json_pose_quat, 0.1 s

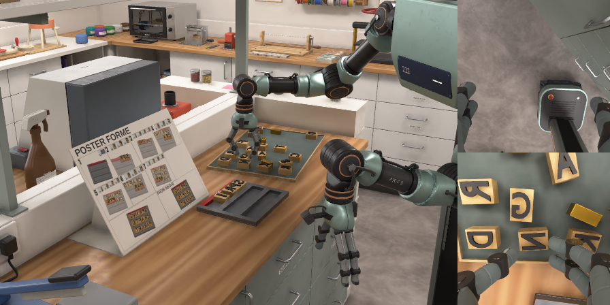R 448 -497 66, 0 0 -100, -84 54 0, 34, tips 0 -26 146, 12 25 147, -12 25 147. L 497 281 107, 0 0 -100, 0 -100 0, 126, tips 0 75 145, 12 -74 147, -12 -74 147. Base. Camera 1017 1224 760, -27 -89 -36, -96 29 0
{"right": {"position": [0.448, -0.497, 0.066], "rotation": [0.002, 0.479, -0.878, -0.002], "gripper": 0.034, "thumb": [0.000, -0.026, 0.146], "index": [0.012, 0.025, 0.147], "middle": [-0.012, 0.025, 0.147]}, "left": {"position": [0.497, 0.281, 0.107], "rotation": [0.000, -1.000, 0.000, 0.001], "gripper": 0.126, "thumb": [0.000, 0.075, 0.145], "index": [0.012, -0.074, 0.147], "middle": [-0.012, -0.074, 0.147]}, "base": [0.000, 0.000, 0.000]}

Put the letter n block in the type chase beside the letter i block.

{"right": {"rotation": [0.002, 0.477, -0.879, -0.002], "gripper": 0.050, "thumb": [0.000, -0.034, 0.146], "index": [0.012, 0.033, 0.147], "middle": [-0.012, 0.033, 0.147]}}
